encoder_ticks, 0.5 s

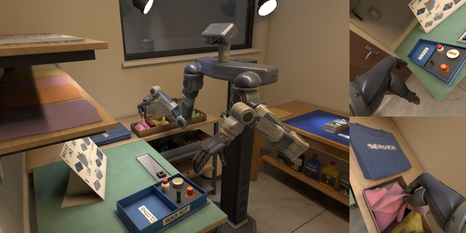R joints 87 23 -16 101 13 -87 -8, 248 -622 927, 0 0 -100, 53 -85 0, 0, tips 14 37 125, 23 50 125, 6 51 126, -10 43 56, -22 42 51. L joints 87 64 -61 110 77 -87 -7, 417 360 1062, 0 0 -100, -94 33 0, 96, tips 15 12 123, 21 -106 124, 4 -106 125, -13 -107 122, -28 -104 102. Torso joints 616. Base. Camera 955 988 1576, -49 -80 -35, -85 53 -3
3036,2315,1862,3195,2197,1063,1959,0,14,37,125,23,50,125,6,51,126,-10,43,56,-22,42,51,3039,2778,1352,3303,2924,1057,1966,96,15,12,123,21,-106,124,4,-106,125,-13,-107,122,-28,-104,102,616,0,0,2048

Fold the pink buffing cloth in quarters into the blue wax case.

3018,2432,1876,3231,2222,917,2004,0,19,73,108,18,33,118,5,34,116,-10,43,56,-22,42,51,3039,2779,1352,3303,2925,1056,1966,96,15,12,123,21,-106,124,4,-106,125,-13,-107,122,-28,-104,102,616,0,0,2048
